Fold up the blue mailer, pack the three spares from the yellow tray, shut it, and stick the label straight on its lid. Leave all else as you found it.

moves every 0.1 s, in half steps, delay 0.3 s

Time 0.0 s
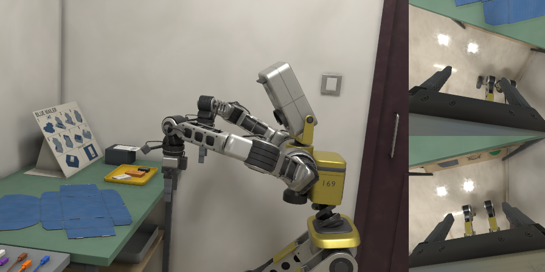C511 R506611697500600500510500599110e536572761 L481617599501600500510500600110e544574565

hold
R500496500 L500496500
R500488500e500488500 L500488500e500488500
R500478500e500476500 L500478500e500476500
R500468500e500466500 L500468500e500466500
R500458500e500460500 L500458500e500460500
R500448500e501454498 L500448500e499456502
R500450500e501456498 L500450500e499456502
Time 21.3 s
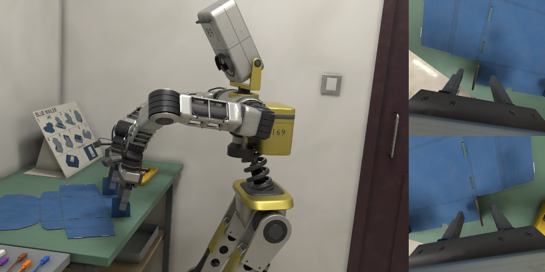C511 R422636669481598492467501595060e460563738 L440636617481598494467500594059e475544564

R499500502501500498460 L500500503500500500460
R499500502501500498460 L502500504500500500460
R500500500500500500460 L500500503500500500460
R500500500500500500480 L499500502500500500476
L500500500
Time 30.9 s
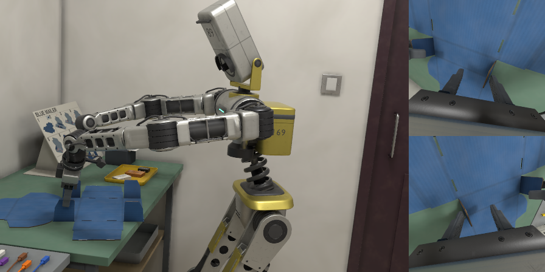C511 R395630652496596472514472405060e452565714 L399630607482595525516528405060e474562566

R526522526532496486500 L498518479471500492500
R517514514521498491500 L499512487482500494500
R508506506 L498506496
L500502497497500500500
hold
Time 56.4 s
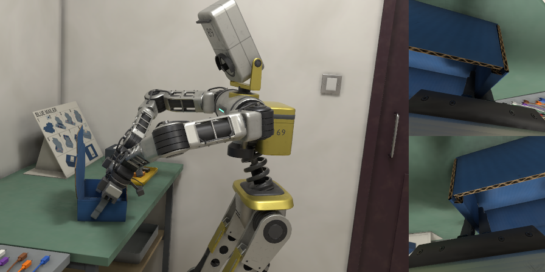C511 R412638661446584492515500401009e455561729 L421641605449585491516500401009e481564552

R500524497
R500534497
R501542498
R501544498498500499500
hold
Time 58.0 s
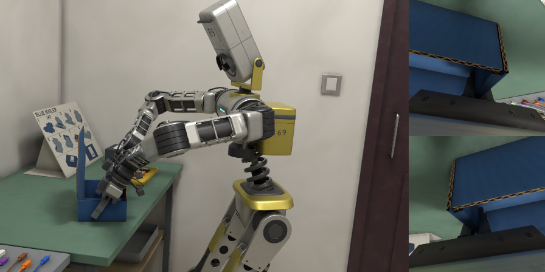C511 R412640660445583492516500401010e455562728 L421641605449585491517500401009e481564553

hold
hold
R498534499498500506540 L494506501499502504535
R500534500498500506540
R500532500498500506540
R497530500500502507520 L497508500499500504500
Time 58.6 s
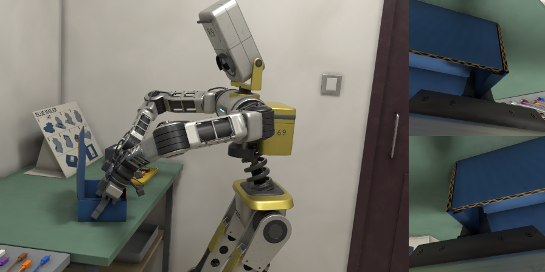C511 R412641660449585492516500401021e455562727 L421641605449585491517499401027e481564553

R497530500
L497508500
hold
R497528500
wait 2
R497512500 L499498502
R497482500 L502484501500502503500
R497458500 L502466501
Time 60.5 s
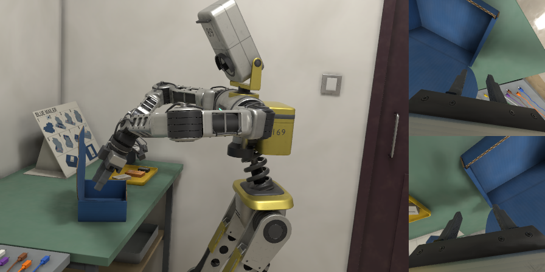C511 R418618671452587492481481404070e461554741 L424612598454589503539523411044e490551541

R525500575465590477500 L473462469551438460500e494494505
R520502576469592478500 L456482479547440455500
R518506579471592479500 L450494491543440450500
R515506579472592480500e549498538 L454504502538444451500
R516508578475594480500 L462508505529454456500
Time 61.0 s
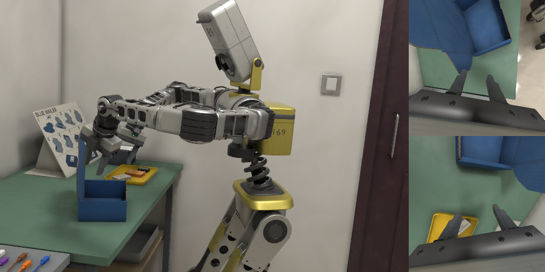C511 R426616691465594494413466463070e474554758 L421597588475592530588535468044e498549534

R514508576480594480500 L474508501518468468500
R514510576482594480500 L487506501508484486500
R515510572486596482500
R514514566488596482500
R512522563491596481500
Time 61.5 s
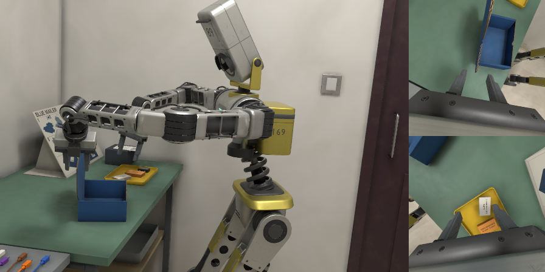C511 R431618715482598496422488561070e490555769 L411598588493587549599499515044e486552545

R511528560494596484500 L498500499500500500500
R512530553496590485500
R511530547499578487500
R508530537500554490500
R505526528501524496500
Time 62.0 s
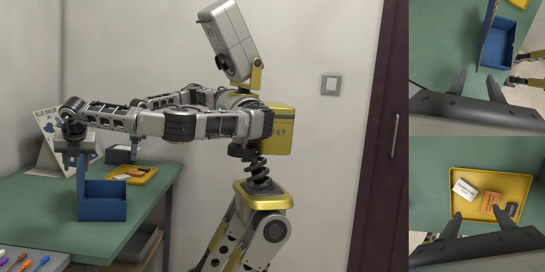C511 R434623730495600499492501600070e495556771 L411598588493587549599500515044e486553545

R502518518
R501508508
R500502503
hold
hold
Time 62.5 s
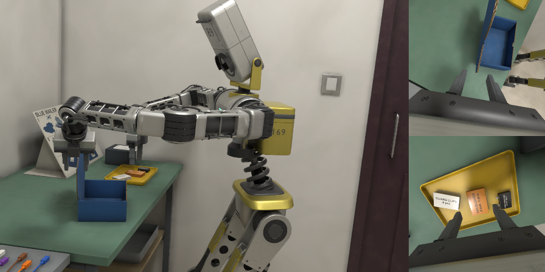C511 R436630739500600500525500597070e497557772 L411598588493587549599500515044e486552545

R500518500
R499536502
R499544502
R500544500e488502496
R500538503
R499530502
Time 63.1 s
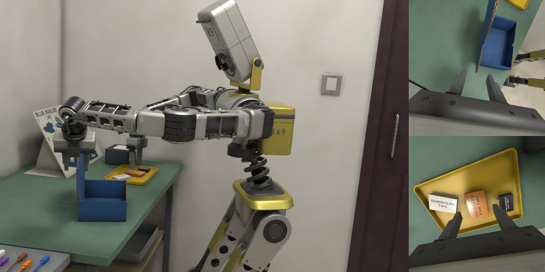C511 R435635739500600500525500597070e496558772 L411598588493587549599500515044e486553545

R500520500
hold
hold
hold
R500500500500502500460
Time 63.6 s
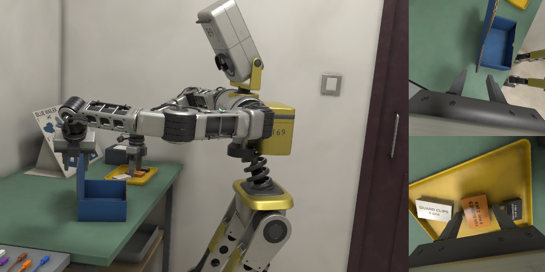C511 R435643739500600500525500597070e494559770 L411598588493587549599500515044e486553545

R500500500500502500460
R500500500500500500460
R500500500500498500490
R500500500500500500490
R500502500500500500490
hold
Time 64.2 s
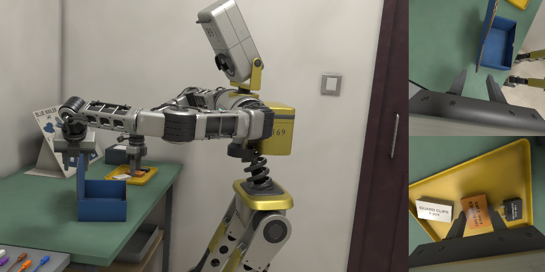C511 R435643739500600500526500597048e494559770 L411598588493587549599500515044e486553545

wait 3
R500464497
R499426492
R497404473500496500500
R496400448500492500500
R492424415500488500500
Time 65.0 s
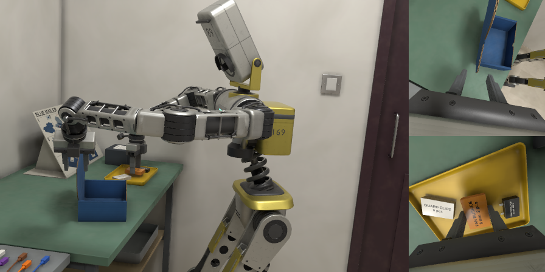C511 R435638739500600500525500597048e494559771 L411598588493587549599500515044e486553545

R487454390501486498500e434488468 Le502500501
R485478379501486498500e419490455
R485490376500486500500e417498444
R486498375498486499500e418500436
R486500375497486500500e420498426
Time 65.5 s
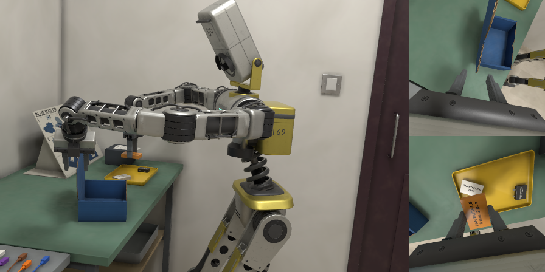C511 R433617714500600501514499599048e483555765 L411598588493587549599500515044e486553545

R486500375499486502500e425498419
R486498375499486502500
R486498375500486500500
R485500376500484500500
R486500375499484502500
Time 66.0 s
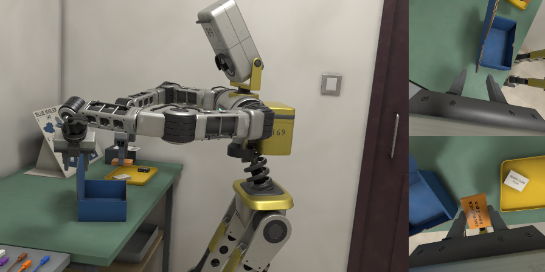C511 R429617683500600500502500600048e465554748 L411598588493587549599500515044e486553545

R485500376499486502500e465498387
R486504382499488502500e477500391
R487510390497490500500e487506395
R492524418
R496530448499498502500
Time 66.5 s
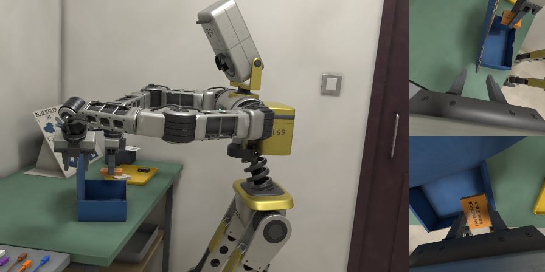C511 R426617648500600501488499599048e452555718 L411598588493587549599500515044e486553545

R497522476
R499510492
hold
hold
hold
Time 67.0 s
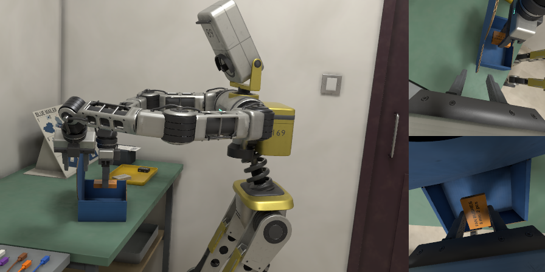C511 R425623631500600500484500599048e450559698 L411598588493587549599500515044e486553545

R500526500
R502554501
R503566500500498500500
R501566498
R501560498
R503550500
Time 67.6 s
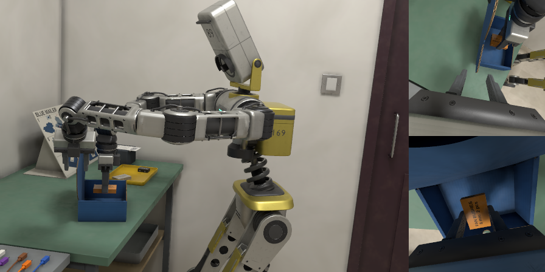C511 R425631631500600500485500599048e451564697 L411598588493587549599500515044e486553545

R501528498
R500508500
hold
hold
R500500500500500500510
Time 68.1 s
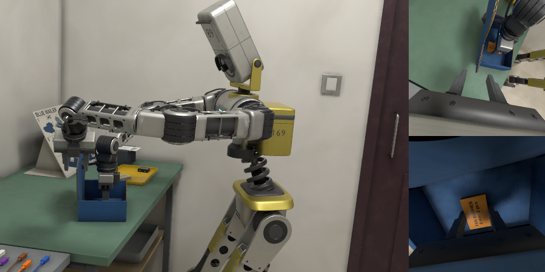C511 R425643631500600500484500599048e452570696 L411598588493587549599500515044e486553545

R500500500500500500509
hold
hold
R500492500
R500462500e495474504
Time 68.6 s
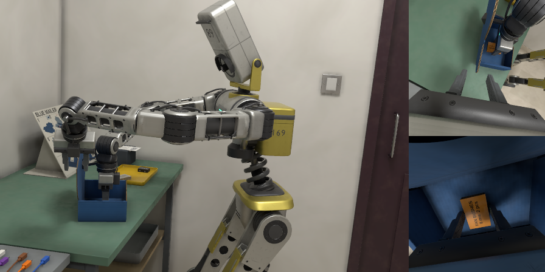C511 R425643631500600500484500599057e452570696 L411598588493587549599500515044e486553545

R500428503e492454514
R500402517
R499396539
R500424576501490498500
R501460609501480498500
R499486625500472500500e520484617
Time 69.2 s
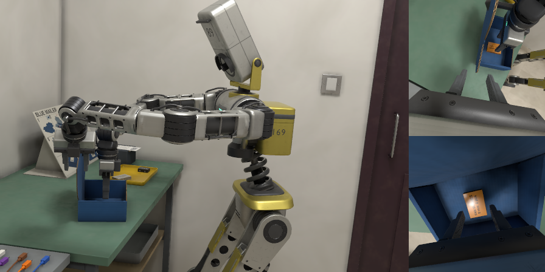C511 R425629632500600500484500599057e450562699 L411598588493587549599500515044e486553545

R500500628500466500500e529486611
R502502629501464498500
R502504629501464498500
R500504628501464498500
R501504626501466498500
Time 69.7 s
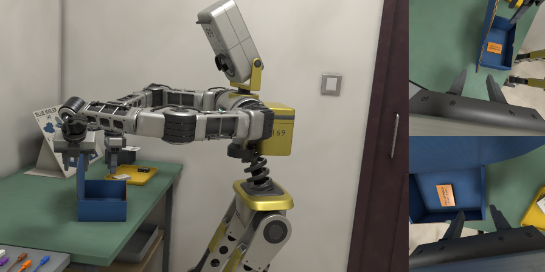C511 R425618661499600499464500593057e454555727 L411598588493587549599500515044e486553545

R501508623501466498500
R500516618502466501500
R500528603502470501500e552500552
R501540589501474498500
R499542570
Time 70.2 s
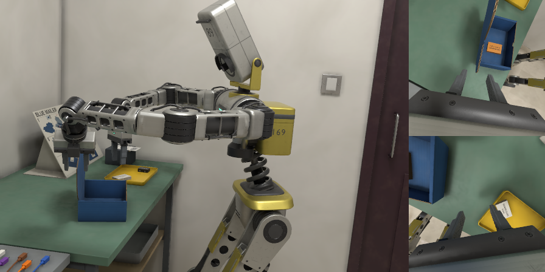C511 R425619700500600499433501574057e473556756 L411598588493587549599500515044e486553545

R500538552500496500500
R500524527
R500508510502500501500
R500502503
hold
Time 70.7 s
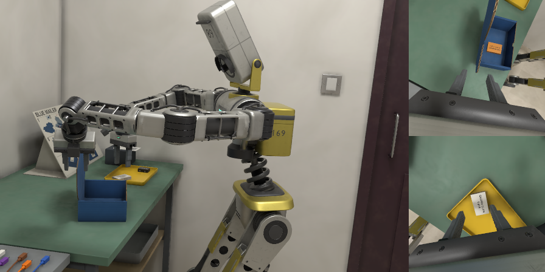C511 R425629719501600499422501563057e480558762 L411598588493587549599500515044e486553545

hold
R498518499500500500506
R498536499500502500500
R499542502
R499542502500502500500
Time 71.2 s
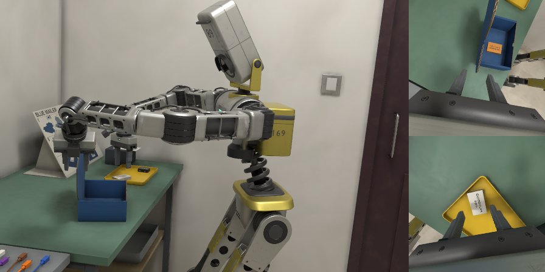C511 R425631720500600500422500563061e480559763 L411598588493587549599500515044e486553545

R499540502
R500532500
R500518500
hold
hold
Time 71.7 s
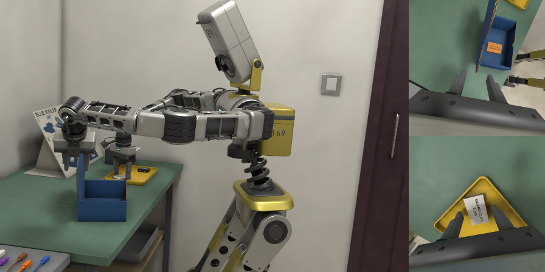C511 R424642720500600500423500564063e479562761 L411598588493587549599500515044e486553545

hold
R500500500500500500460
R500500500500500500460
R500500500500500500460
R500500500500500500490
R500500500500500500490
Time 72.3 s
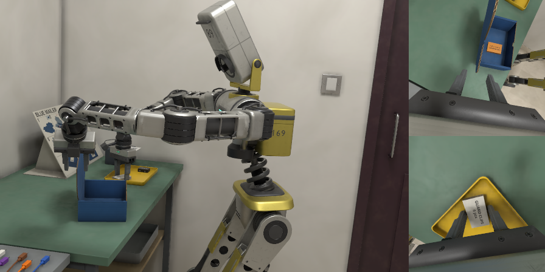C511 R424643720500600500423500564041e478563761 L411598588493587549599500515044e486553545

R500502500500500500490
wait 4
R500460497
R500420490500502500500e505472506
R498398464500514500500e494464498
R496400436500526500500
R494426405501534498500
R494456381500538497500
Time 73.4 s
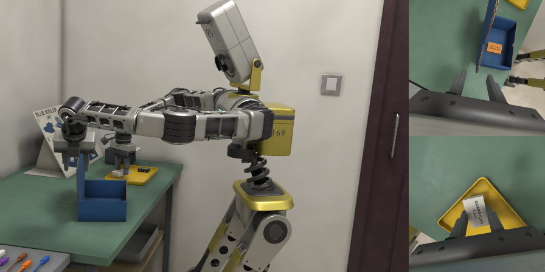C511 R424634719500600500424500564040e479560762 L411598588493587549599500515044e486553545

R495482369498540499500
R495494366500542500500e433496415
R495500366500544500500e437494406
R492500367499542502500e446498400
R496504372499536502500e455506397
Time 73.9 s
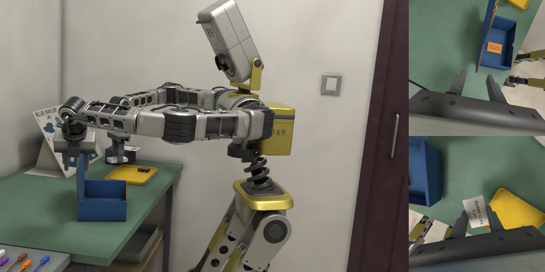C511 R423617692501600500448500585040e466555749 L411598588493587549599500515044e486553545

R497510380499530502500e466508400
R499524408499518502500
R500532441
R500522473
R500508490
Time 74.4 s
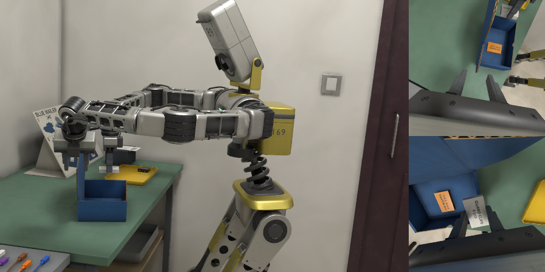C511 R422619653500600500483500599040e451556717 L411598588493587549599500515044e486553545

R500502497
hold
hold
hold
R500526503
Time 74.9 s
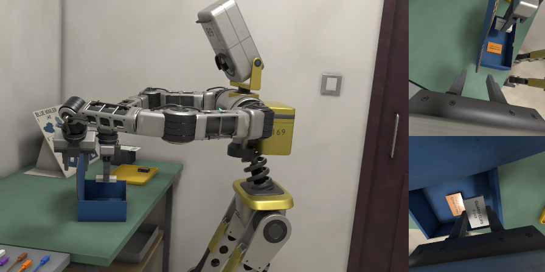C511 R422623648500600500484500599040e451558713 L411598588493587549599500515044e486553545

R500554503
R500568503
R502566501
R500560503
R500550503498500499500e502520494
R499528502
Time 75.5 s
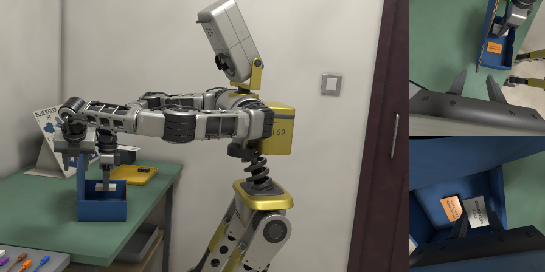C511 R422633648500600500484500599040e451563713 L411598588493587549599500515044e486553545

hold
hold
hold
R500500500500500500510
R500500500500500500509
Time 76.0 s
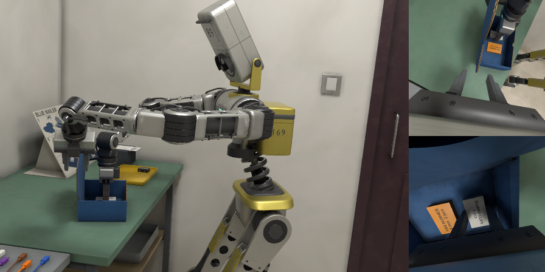C511 R422643648501600500484501599040e452568711 L411598588493587549599500515044e486553545

hold
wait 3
R500492500
R500460500
R500422503
R504398522
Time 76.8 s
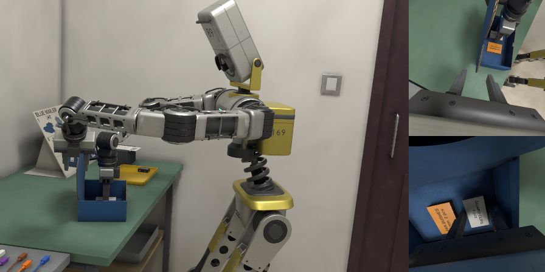C511 R422643648501600500484501599049e452568711 L411598588493587549599500515044e486553545

R508394547500498500500e507444556
R517426583500486500500e520454586
R522466614501472498500
R525492631501460498500
R525500633500454500500
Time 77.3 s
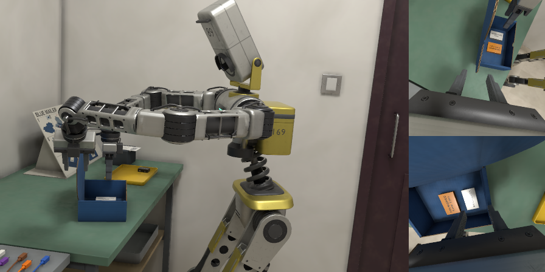C511 R423620656500600499482501598049e452558720 L411598588493587549599500515044e486553545

R526504632501452498500
R526504632501452498500
R525504633501452498500
R525504633501452498500
R526504632500452500500
